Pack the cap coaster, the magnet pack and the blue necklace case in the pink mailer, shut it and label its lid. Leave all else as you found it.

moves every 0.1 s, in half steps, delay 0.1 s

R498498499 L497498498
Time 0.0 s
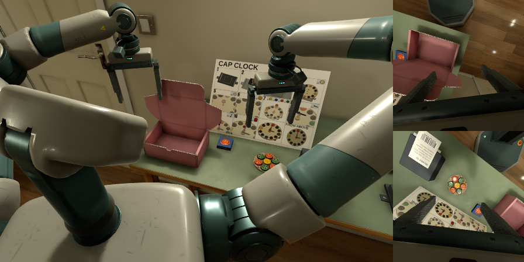C541 R553623391500600500400500494128e595538319 L445612421500600500400500494128e370560384

R499504494502494501500 L489490498498496499500
R500514493506482502494 L478478497495488497500
R503534485513460506500 L463456504490470490500
R507554478519438508490 L450434517483450486495
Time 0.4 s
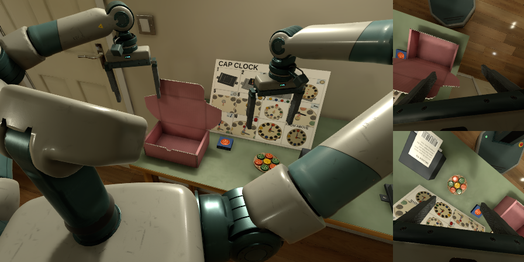C541 R553625391499600502401499488122e596539318 L443610421501600498401501490128e369559383

R511570473524422511500 L459430539478438483500
R512576472525418512500 L488444564476432481500
R510578475523422513500 L518470583475434483500
R506580480518436510500e562668470 L549498594477440484500
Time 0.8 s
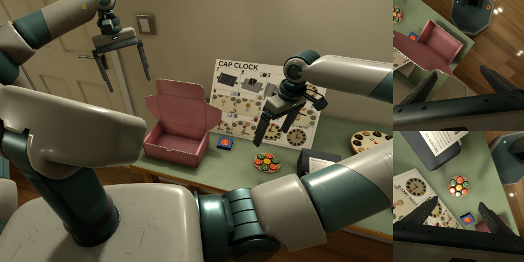C541 R556636387489599513416497446116e611561311 L438600429514598488411507454123e367558382

R503582485515448506500e531606475 L570522599480446486497
R499578487511468502497e512546479 L587546596483452486500
R500568490504484501500e505518489 L596566590486456488500
R498546492 L602586574488458489500
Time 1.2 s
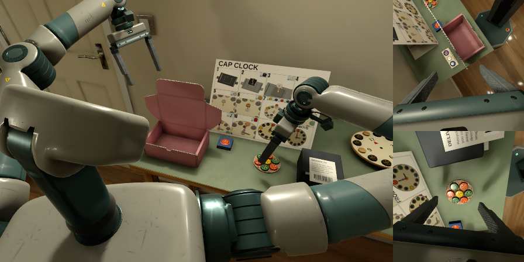C541 R556651385480597517436500424113e619583305 L450604446528594481431506428120e385564388

L605602559490462490496
L598618533490464490500
L587628511491468492500
L569634484493470493500
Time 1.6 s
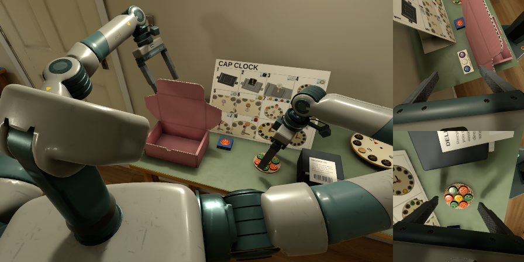C541 R556655384480597516436500423113e620584305 L468621455537591481450502414116e405576393

L553634466493474493500e431566516
L534626458495482494500
L519614462496488495500
L509588472
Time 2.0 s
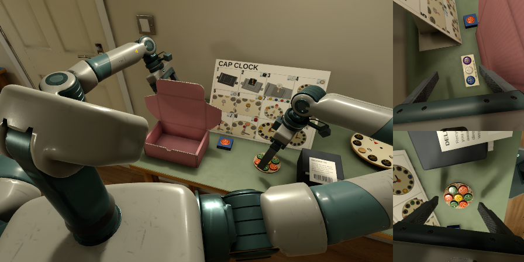C541 R556655384480597516436500423113e620584305 L477644451543589483463500407116e395587396

L502562482
L500532490
L497514493
hold
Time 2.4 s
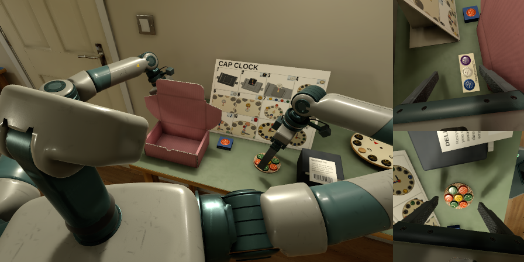C541 R556655384480597516436500423113e620584305 L477654448544588483464500407116e390594397

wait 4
R498496496 L496496495
hold
hold
hold
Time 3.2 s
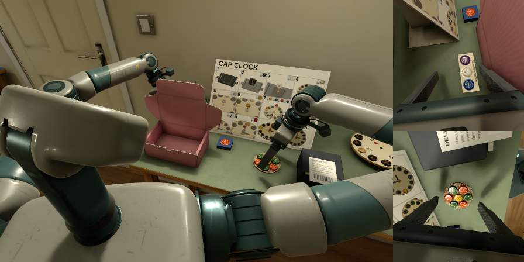C541 R556655384480597516436500423113e620584305 L477654448544588483464500407116e389594397

hold
R498506499 L499506497
R500514500 L501516496
R500528500 L499530494
R499536502500498500500 L498536496501502498500
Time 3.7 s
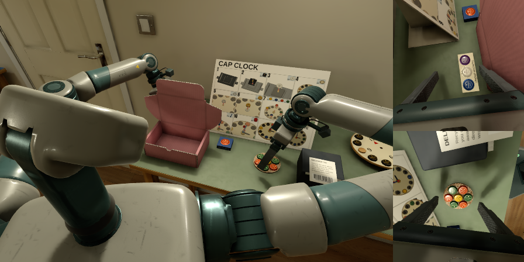C541 R556656384480597516436500423113e620585305 L477656448544588483464500407116e389595397

R500536500 L498536496
R498530499 L498528499
R499516497 L499514497
hold
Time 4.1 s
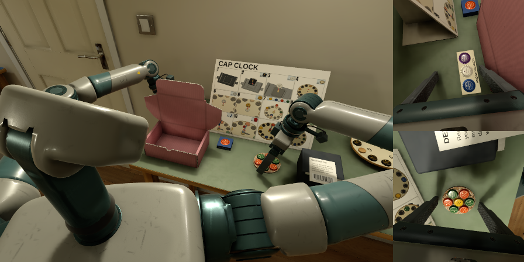C541 R556662385480597516437500423113e620587306 L477662448544588483463500407116e389598397

R499500497 L498500496
hold
R498498499503500499477 L497500498500500500460
L498498499500500500460
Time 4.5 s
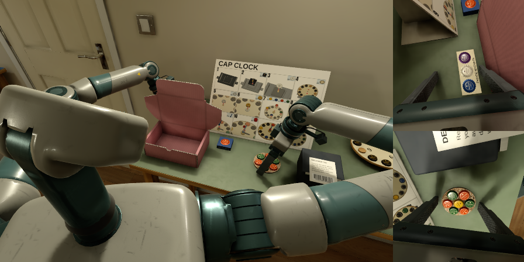C541 R556663385480597516437500423113e620587306 L477663448544588483463501407116e388599397

L498498499500500500460
R498498496500500500500 L499498497500500500470
R499498497
R499498497500500500495
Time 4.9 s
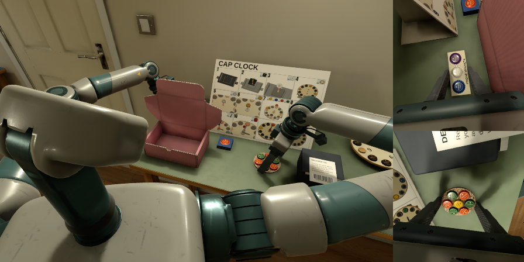C541 R556663385480596517437501423095e620586306 L477663448544588483463500407051e389599397

hold
L498498496500500500495
R498496499 L498496496
R498484499 L498486496
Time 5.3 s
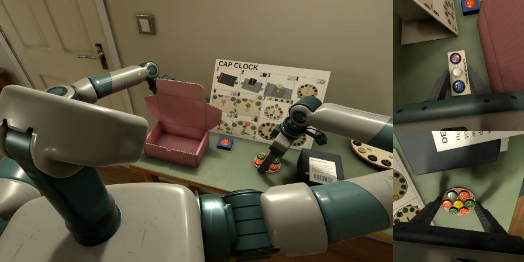C541 R556663385480596517437500423095e620586305 L477663448544588483463500407051e389599397

R498468499 L498468499
R498440496 L498438499
R499418494 L498416499
R498414496 L498414496
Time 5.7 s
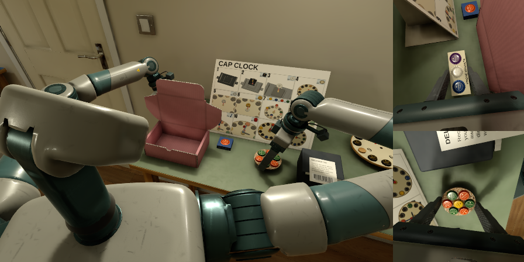C541 R556657385480596517437501423095e620585305 L477657448544588483463500407051e389597397

R498428496 L498428496
R498456499 L498456496
L499478497
hold
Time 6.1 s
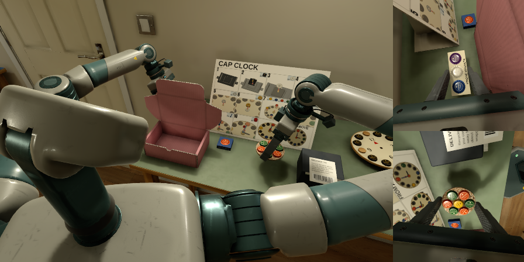C541 R556646385480596517437501423095e619583304 L477646448544588483463500407051e389590396

hold
hold
R497496501499498504500 L493480503
R494494508499494512500 L487458508
R492492519500488524500 L481418514500498500500
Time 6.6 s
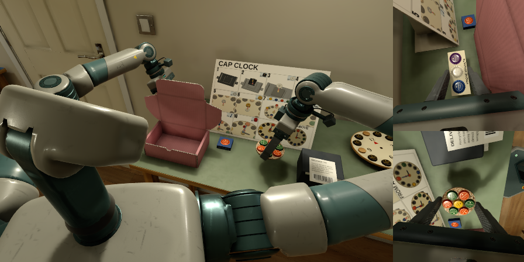C541 R556646385479596517437499422095e619583304 L477644448544588483463500407051e390589396

R486488527502484533500 L478386514
R478484529502486533500 L476356510
R469478525501490527500 L479350503
R459476513498502513500 L482372495
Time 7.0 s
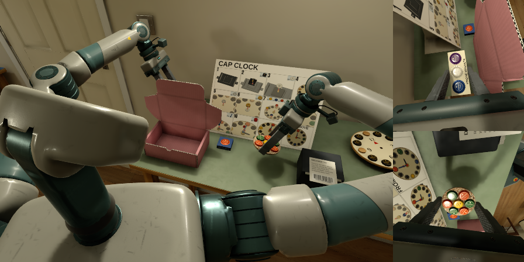C541 R554644390460591514445489417095e620589305 L473624451544588483464500407051e393581395

R452474503497514501500e497650583 L487402494
R449474497497522491500e480662610 L488428492
R448472494497524483500e468632626 L493452493e527474492
R448472491495526479500 Le518484495
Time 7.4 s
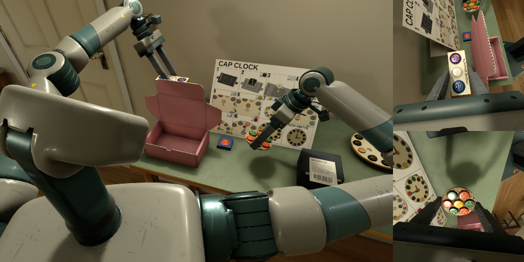C541 R546640391461590516439487422095e620609316 L472608450544588483464500407051e397571392

R447472488495526479500 L495490497
R446472487495528479500 L497496498
R442472489495528479500
R438474492495530479500e428488637
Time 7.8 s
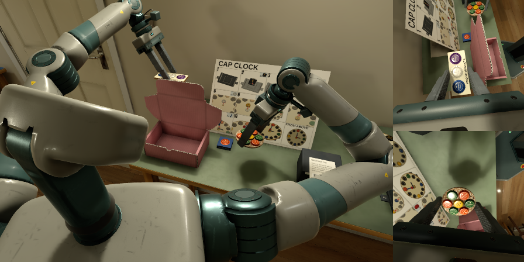C541 R537635390475595519426494433095e613621338 L471606450544588483464500407051e399569391

R433474495495530479500e433456624
R417480501496532481500e426432619
R398484508497534483500e417418618
R377496520498534492500e409416608 Le511506502
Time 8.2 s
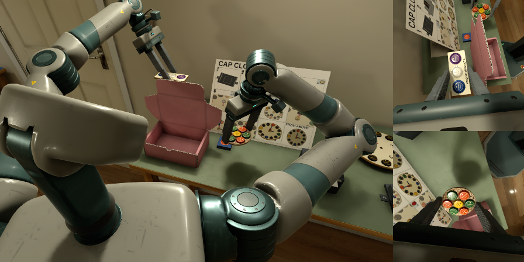C541 R525632390491598519414502449095e601615361 L471606450544588483464500407051e399569391

R367506532501532498500e415410589
R361516541504530505500e417408572
R360520545506528509500e413404559
R361522548508526510500e405430561
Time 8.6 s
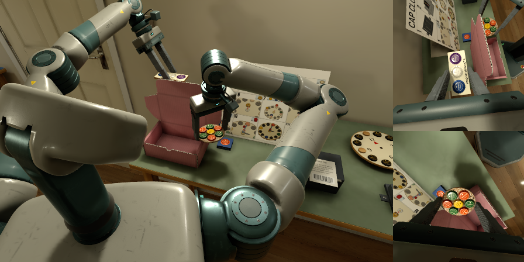C541 R503633396498598521406505466095e585599379 L471606450544588483464500407051e399569391

R362524549508526510500e392464566
R377534545506522509500e397500563
R398548539504518508500
R433568531503512507500
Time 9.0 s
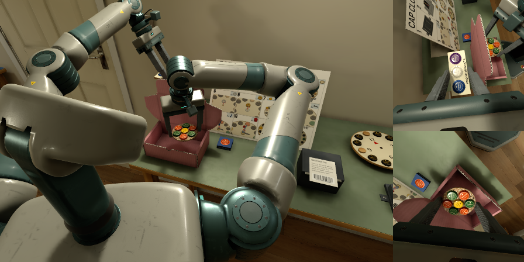C541 R480638404497597524402502481095e567589390 L471606450544588483464500407051e399569391

R464586524
R487592515
R498588511
R501572506502500501500
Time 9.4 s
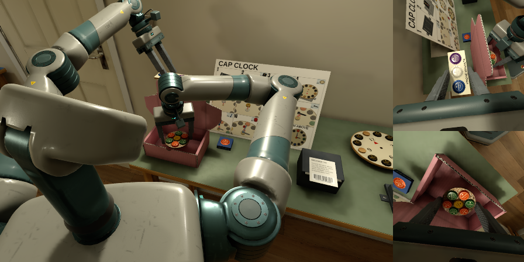C541 R474653409497597525401500485095e560597395 L471606450544588483464500407051e399569391

R501554503
R500534500
R498518499500500500511
hold
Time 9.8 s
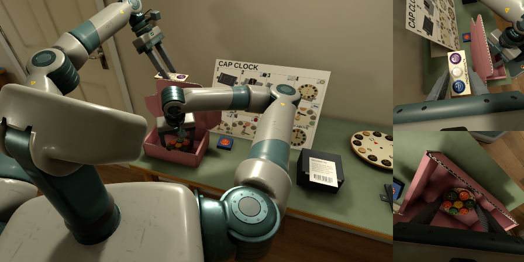C541 R474662409496597526401500485095e561605395 L471606450544588483464500407051e399569391

hold
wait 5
L497498493
hold
hold
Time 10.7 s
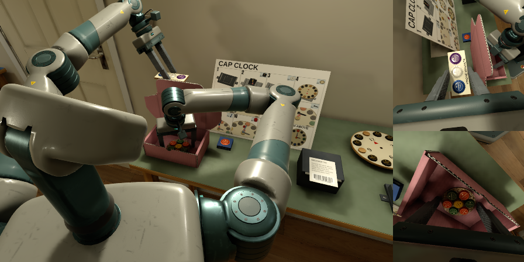C541 R474663409496597525401500485106e561606395 L471606450544588483464500407051e399569391

hold
R498482496
R497462493 L496496495
R495428489 L492484487
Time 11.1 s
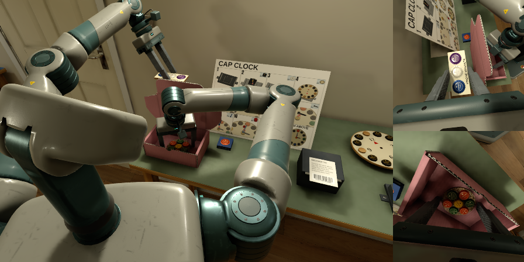C541 R474662409496597525401500485106e561606395 L471606450544588483464500407051e398569391

R497400486500498500497 L484466477
R513384477e512426489 L471436454
R534382465500494500495e534424475 L458414430
R570396451500488500500 L447412403
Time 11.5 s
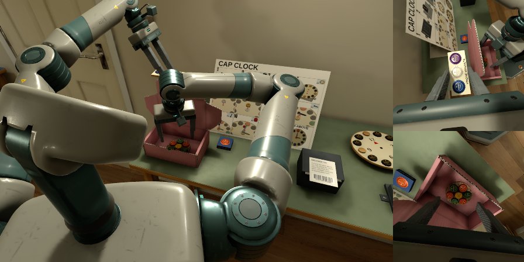C541 R475645407496597526401500484097e560596394 L468599446544588483464500407051e394566390

R597414443500478500493 L445432385
R621438450502464501500 L450478374e372478464
R632462462502452501493 L459520375e376498466
R633488482502438501500 L474562385
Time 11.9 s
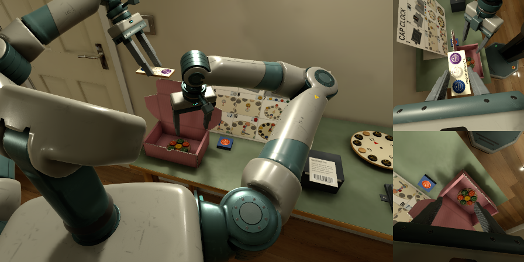C541 R492631398491596526405499469083e576588384 L460590427544589485464501407051e373558384

R626512499502428501493 L487588399
R609532521502420501500 L503608417
R586550541504418501500 L515616432
R565564554504418501497 L526622448e484548516
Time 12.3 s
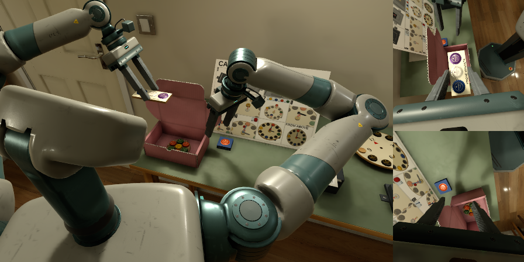C541 R513633399479596520427498432076e600597362 L458605410544588484464501407051e357562380

R543580558504426501500 L541630461e506550523
R527588552504440501500 L552634473e525554531
R512586535504462501500 L560634483e542558538
R505570518503482499500 L557628495
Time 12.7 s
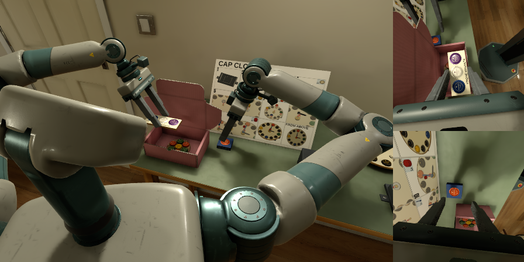C541 R521647409471595511461499408073e606607354 L465628404544588483464500407051e356570384

R498542503 L540620501
R497518498 L523610506
L510592507
L504576505
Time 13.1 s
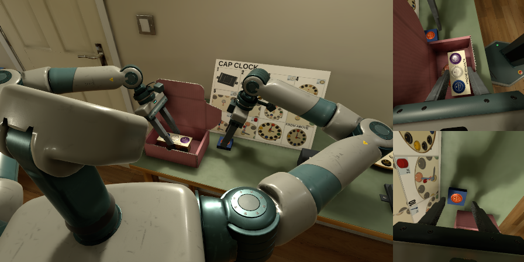C541 R521655410471595510465499406073e606611353 L473649405544588483464500407051e362581389

R498498499 L501554503
L500538500
L497520498
L497508498500500500514
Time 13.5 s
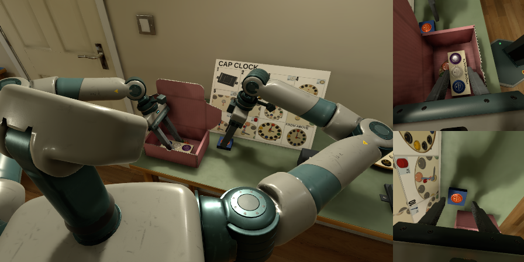C541 R521655410471595511465500406073e606611353 L473658406544588483464500407051e363587391

L497500498
hold
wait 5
L500498500
hold
